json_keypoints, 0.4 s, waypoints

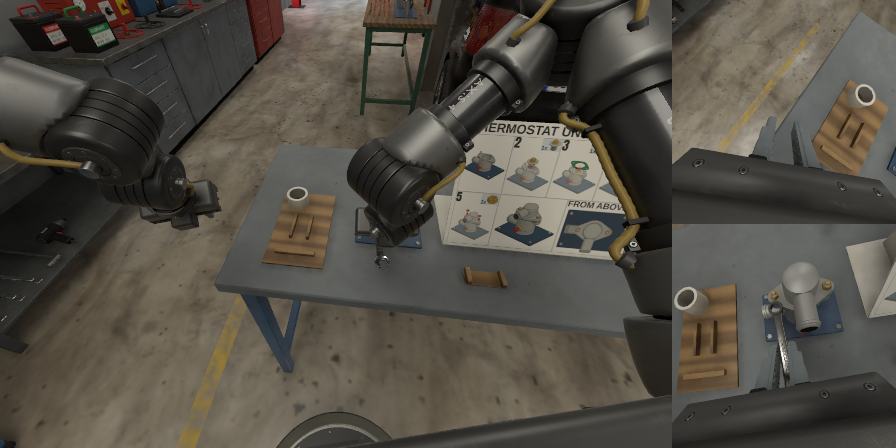R 499 -150 988, 56 -10 -82, -17 -98 0, 12. L 540 216 1039, 54 9 -84, 16 -99 0, 23. Base. Head -7 48. Camera 129 -10 1431, 66 -8 -74, -12 -99 0
{"right": {"points": [431.5, -138.4, 1086.8, 502.1, -134.6, 988.5, 496.5, -166.4, 988.5]}, "left": {"points": [475.1, 205.2, 1140.0, 543.1, 194.7, 1039.4, 536.2, 236.8, 1039.3]}, "base": [0.0, 0.0, 0.000], "head": [-0.123, 0.838]}

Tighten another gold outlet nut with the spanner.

{"right": {"points": [445.5, -141.2, 1069.2, 525.7, -144.9, 979.4, 522.3, -165.0, 979.5]}, "left": {"points": [475.0, 205.5, 1140.0, 543.1, 195.0, 1039.4, 536.1, 237.0, 1039.4]}, "head": [-0.124, 0.835]}
